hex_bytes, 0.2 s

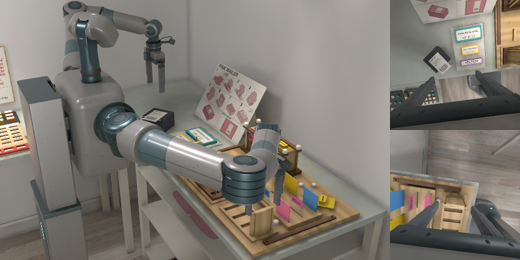R 209 905 1257, 0 100 0, -89 0 -46, 101. L -188 771 2008, 0 100 0, 46 0 -89, 128. Base. Camera 1040, -1 45 89, 100 1 0

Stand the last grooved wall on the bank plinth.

7FE7FF91B80080080035E800800800800800800000800800800
